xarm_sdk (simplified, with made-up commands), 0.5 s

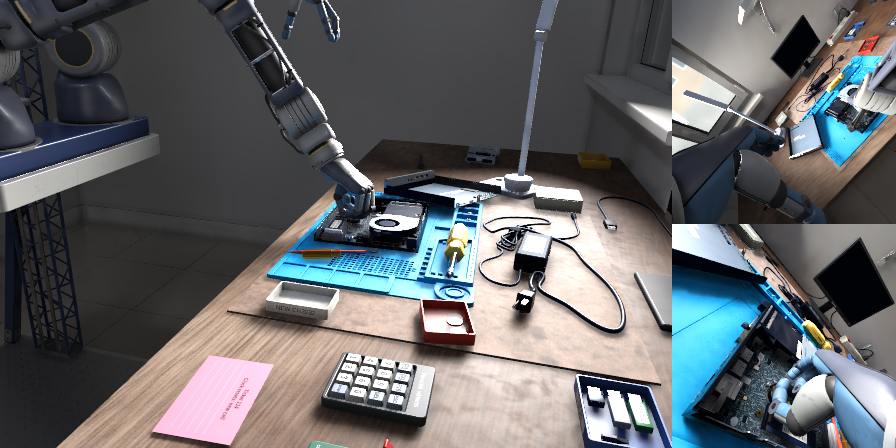R 801 59 14, 2 0 -100, 97 -23 2, 0, tips 14 33 89, 17 41 90, 6 36 57, -8 34 51. L 641 261 327, 0 0 -100, -100 0 0, 81, tips 13 10 103, 18 -89 104, 3 -89 105, -11 -90 102. Camera 1026 -882 362, -25 90 -35, 96 28 2
right.set_servo_cartesian([800.7, 59.4, 13.9, 178.9, -0.1, 76.5])
right.set_gripper_position(0)
right.move_thumb(14.4, 33.5, 89.0)
right.move_index(16.6, 41.1, 89.8)
right.move_middle(5.7, 36.3, 56.5)
right.move_ring(-8.3, 33.9, 50.9)
left.set_servo_cartesian([641.3, 261.2, 327.5, 179.9, 0.0, -90.0])
left.set_gripper_position(850)
left.move_thumb(12.6, 10.3, 103.3)
left.move_index(17.8, -89.0, 104.3)
left.move_middle(3.4, -89.5, 105.3)
left.move_ring(-10.6, -90.1, 102.1)

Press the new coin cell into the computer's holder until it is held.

right.set_servo_cartesian([798.5, 59.5, 11.0, 179.7, 0.1, 76.6])
right.move_thumb(18.5, 55.5, 74.7)
right.move_index(20.7, 22.7, 74.4)
right.move_middle(5.7, 36.8, 53.4)
right.move_ring(-8.2, 34.9, 48.0)
left.set_servo_cartesian([641.9, 261.2, 327.3, 179.9, 0.0, -90.0])
